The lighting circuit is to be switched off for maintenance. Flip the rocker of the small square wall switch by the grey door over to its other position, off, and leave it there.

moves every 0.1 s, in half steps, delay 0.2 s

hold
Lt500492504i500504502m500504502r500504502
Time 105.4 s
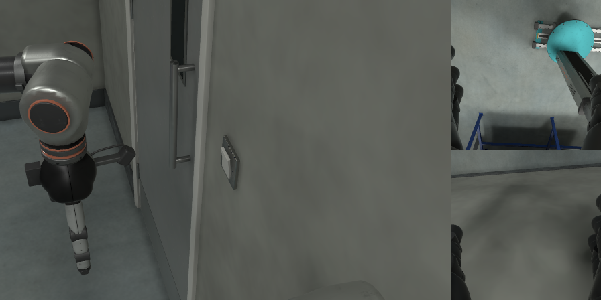C541 R537660313500600500466500594126t500425645i523574647m500574647r477574647e543618228 L460665393500600500534500406126t500576645i523426647m500426647r477426647e380624404

Lt500462511i500514506m500514506r500514506
Lt500428507i500537510m500537510r500537510
Lt500403490i500558508m500558508r500558508
Lt500411476i500547505m500547505r500547505
hold
Lt500473485
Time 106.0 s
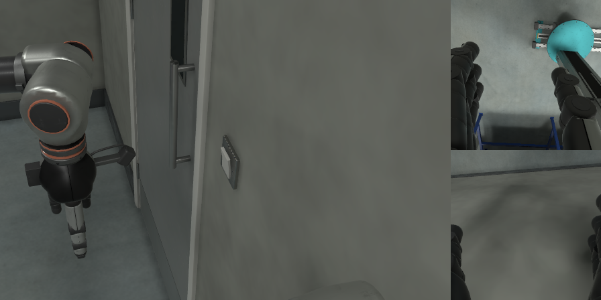C541 R537660313500600500466500594126t500425645i523574647m500574647r477574647e543618228 L460665393500600500534500406025t500507653i523465657m500465657r477465657e380624404

Lt500490494i500506499m500515498r500506499
Lt500497497i500516489m500531488r500516489
Lt500508500i500510473m500524472r500510473
Lt500516499i500505457m500520456r500505457
Lt500517499i500491462m500513459r500491462
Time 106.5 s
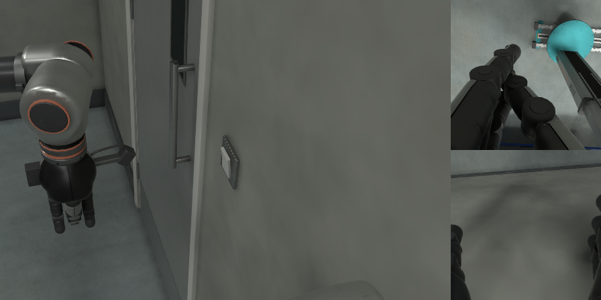C541 R537660313500600500466500594126t500425645i523574647m500574647r477574647e543618228 L460665393500600500534500406000t500483645i523494652m500474656r477494652e380624404

Lt500519503m500514467
Lt500509500m500505480
Lt500506501i500496497m500499493r500496497
Lt500503501m500500496
L505504515502500495500t500501501
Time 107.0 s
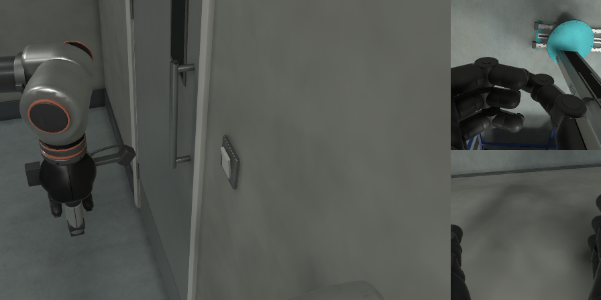C541 R537660313500600500466500594126t500425645i523574647m500574647r477574647e543618228 L460665393500600500534500406000t500500643i523490609m500487612r477490609e380624404

L511510537505500487500m500501499
L515516561508500479500
L520520581511500471500e472562511
L526524589513500465500m500501499e464552499
L527524591514500465500t500499501
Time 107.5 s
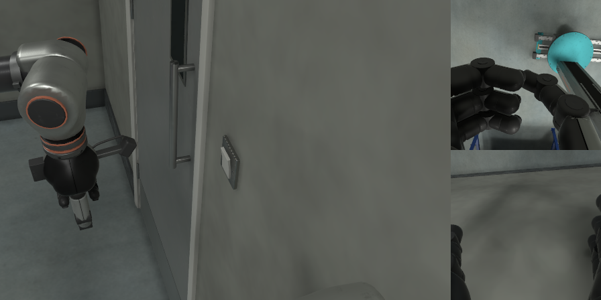C541 R537660312500600500466500594126t500425645i523574647m500574647r477574647e543618228 L464668403513599504534499406000t500501644i523489608m500488609r477489608e376635407

L528524588515500466500m500501499
L530524588515500466500
L532526589514500465500t500499500
L533528590514498465500
L532528589514498465500
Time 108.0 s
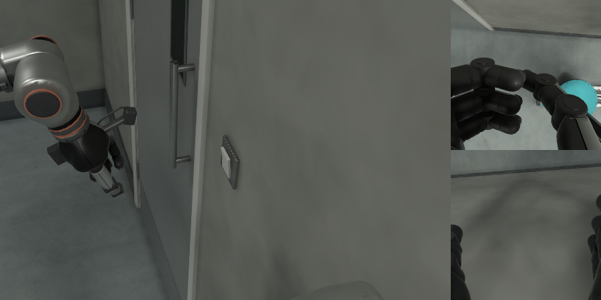C541 R537660312500600500466500594126t500425645i523574647m500574647r477574647e543618228 L472674428543589515533499406000t500501645i523489608m500489608r477489608e368644405

L536528587514500465500
L540528585514500465500
L545530583513498465500
L547530573513498467500
L546528560512498470500
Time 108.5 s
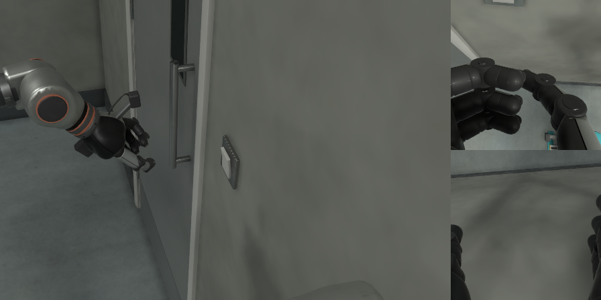C541 R537660312500600500466500594126t500425645i523574647m500574647r477574647e543618228 L484682452569568524533499406000t500500645i523489608m500489608r477489608e368653407

L541522545511498475500
L534516530509498481500
L523512516506498489500
hold
hold
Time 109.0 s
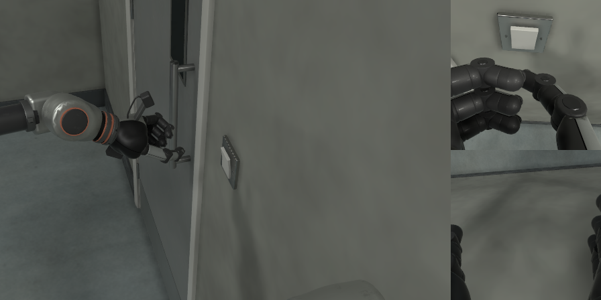C541 R537660313500600500466500594126t500425645i523574647m500574647r477574647e543618228 L495688465582549529533500406000t500500645i523489608m500489608r477489608e373659411

hold
hold
L517512508
L538526515499500498500
L552534522
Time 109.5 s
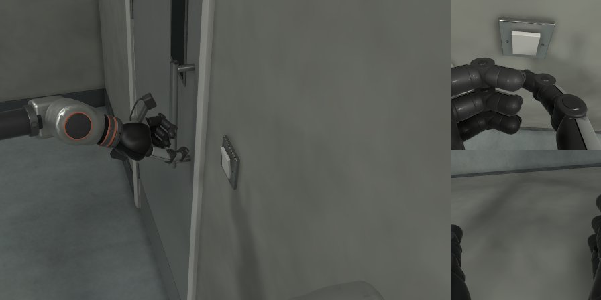C541 R537660312500600500466500594126t500425645i523574647m500574647r477574647e543618228 L496688465582548530534500406000t500500645i523489608m500489608r477489608e375659412

L557532524
L551526520
L543514515
L531506510
L521502508
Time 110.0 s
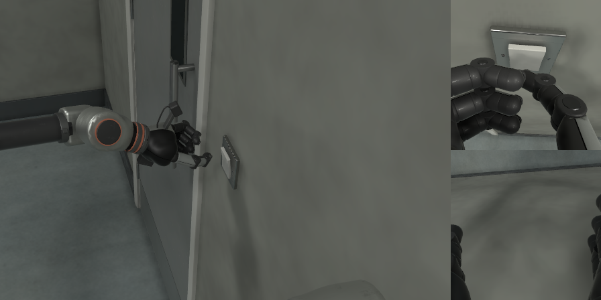C541 R537660313500600500466500594126t500425645i523574647m500574647r477574647e543618228 L510696471583548529533499406000t500500645i523489608m500489608r477489608e388664418

L514500507500500500500
L512500503
L508500503
hold
L501500502
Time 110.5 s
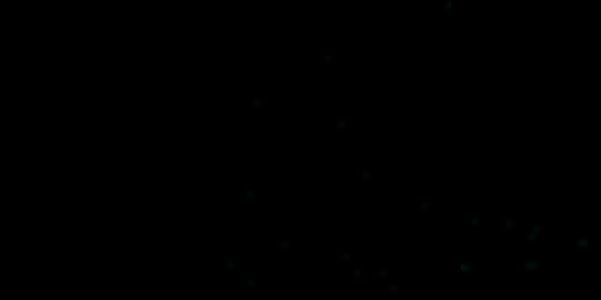C541 R537660313500600500466500594126t500425645i523574647m500574647r477574647e543618228 L515696472583548529533499406000t500500645i523489608m500489608r477489608e392665420

hold
L496500500
L471492489
L442482481
L423462472
L415448469e421480462
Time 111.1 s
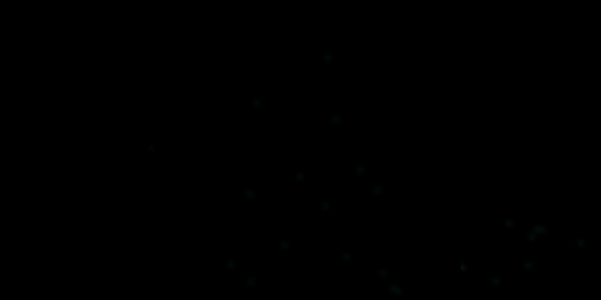C541 R537660313500600500466500594126t500425645i523574647m500574647r477574647e543618228 L509695471583548530534500406000t500500645i523489608m500489608r477489608e386663417

L425448471
L443456478
L471474489
hold
hold
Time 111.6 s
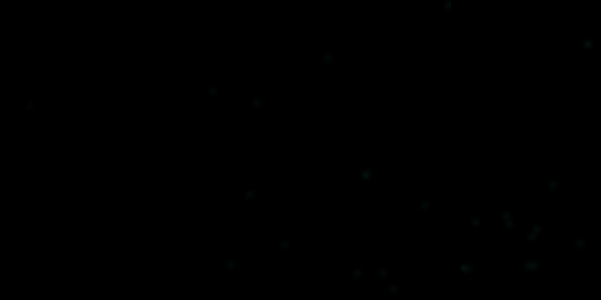C541 R537660312500600500466500594126t500425645i523574647m500574647r477574647e543618228 L491683464583548530534500406000t500500645i523489608m500489608r477489608e370658409

hold
hold
hold
hold
L500500500
